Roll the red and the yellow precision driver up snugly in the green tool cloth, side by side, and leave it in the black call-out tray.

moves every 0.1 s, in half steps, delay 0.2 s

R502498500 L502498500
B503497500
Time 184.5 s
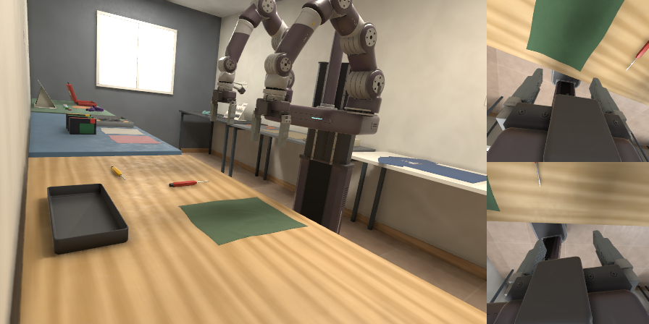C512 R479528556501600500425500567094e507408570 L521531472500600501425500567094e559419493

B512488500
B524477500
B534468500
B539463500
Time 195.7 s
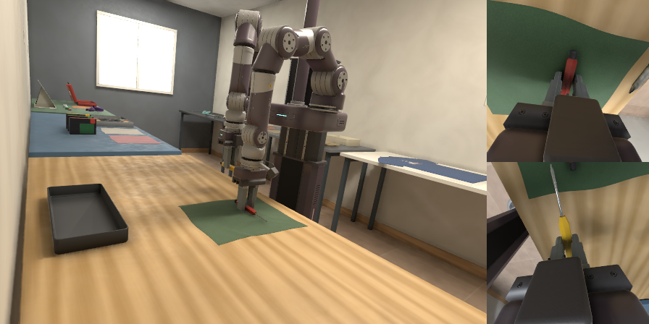C512 R494562505500600500418500443017e496437521 L511584466500600500582500557026e519458472

L502458502
R513502486 L511442498
R531510460 L529440490
R552518431 L556454477
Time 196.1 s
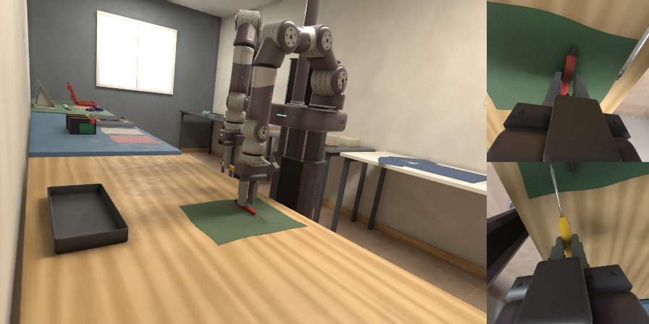C512 R496563503500600501418500443017e497437521 L512576465500600500582500557026e521451473

R564522411 L585476465
R570524404 L603492459
R570526404 L608496456
R564524413 L606494455
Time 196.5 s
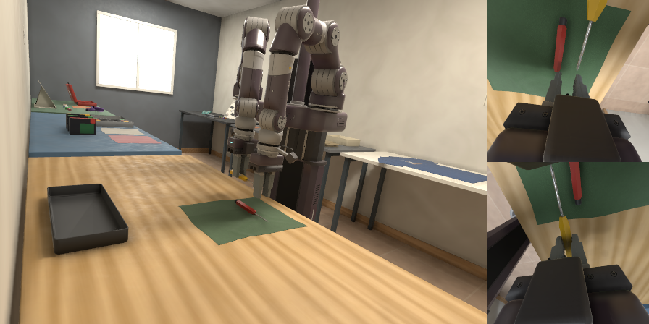C512 R509568485499600501418500443017e506446514 L530571458500600500582500558026e533444466

R555518426 L605492457
R537510451 L597492459
R517504479 L581494464
L554496475
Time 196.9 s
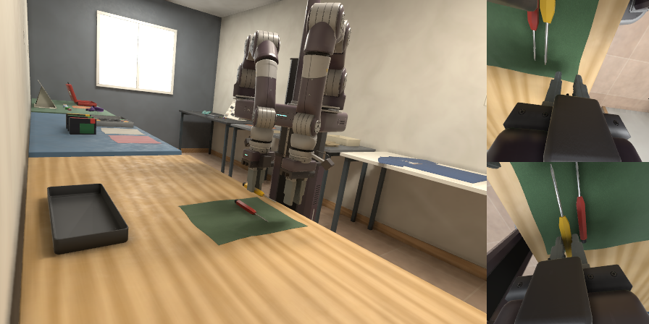C512 R518572472499600501418500443017e513456509 L549570450499600500582501557026e552443457

L525496489
Le516510550
hold
R500498502 L500498500
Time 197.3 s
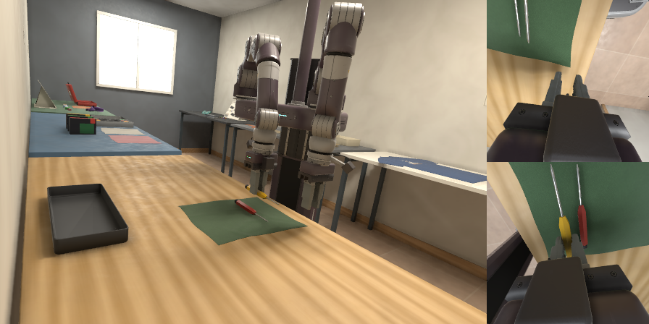C512 R519572471500600500418500443017e513456509 L556570447500600500582500557026e558443455

hold
hold
R500498502
R498498502
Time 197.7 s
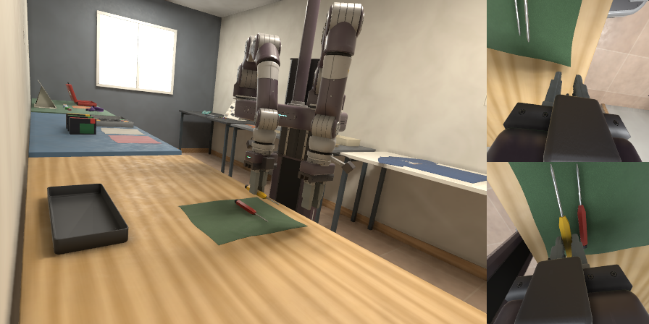C512 R519572471500600501418500443017e513456509 L556570447500600500582500557026e558443455

hold
hold
hold
R503518503
R507538504
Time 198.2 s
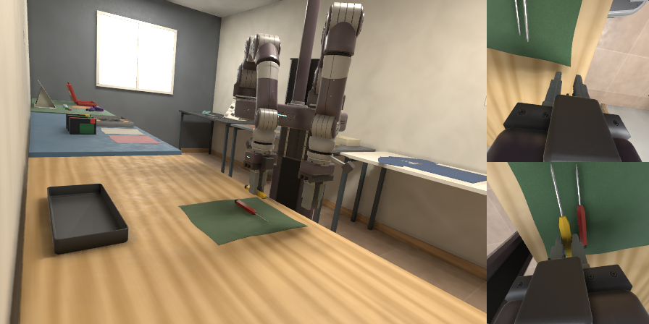C512 R518572471500600501418500443017e513457509 L556570447500600500582500557026e558443455

R505544503498498500500
R504538501
R502530500
R500520502
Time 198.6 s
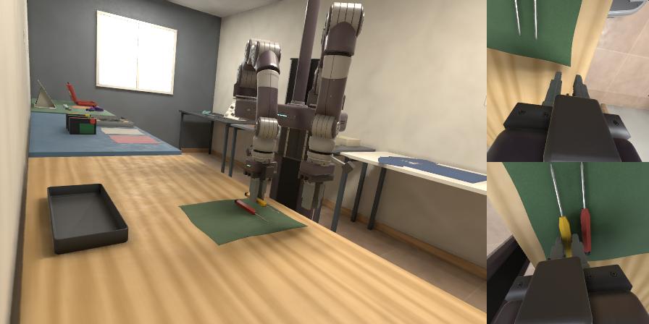C512 R519582471500600500418500443017e514464508 L556570447500600500582500557026e558443455

R499510504
hold
hold
hold
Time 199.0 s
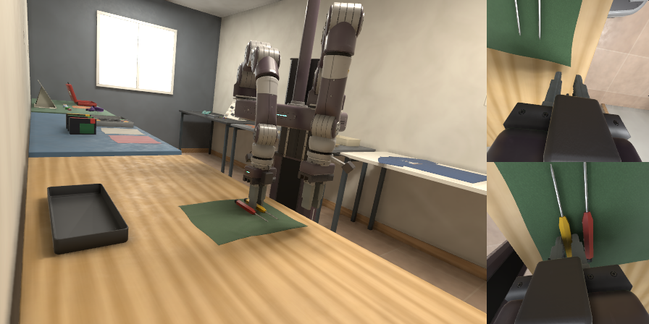C512 R519584471500600500418500442017e514467507 L556570447500600500582500557026e558443455

R500498502500500500510
R500498502500500500508
hold
hold
R500484502
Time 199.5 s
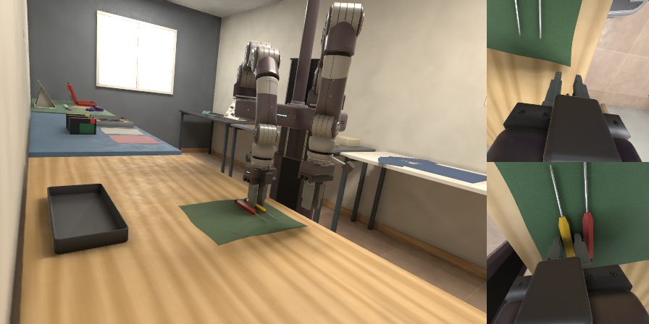C512 R519584471500600500418500442025e514467507 L556570447500600500582500557026e558443455

R500458502
R506442522500500500504 L490500516500500500503
R519448555 L473506541
R528464582 L461508559
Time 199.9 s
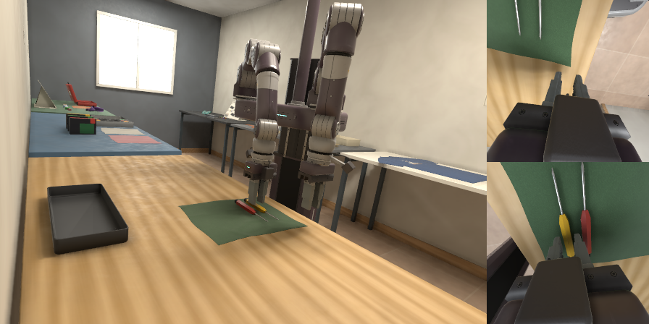C512 R520577472500600500418500442029e514460509 L555570448500600501582500558028e558443456

R531482595 L460508563
R524494577 L472506547
R512498537 L489504524
R504500509 L498502508500500500500
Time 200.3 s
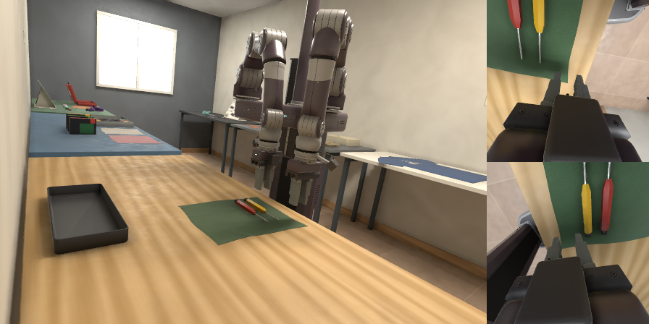C512 R525572489500600499418499442029e519450515 L547572458500600500582500557029e551445467

hold
hold
hold
hold
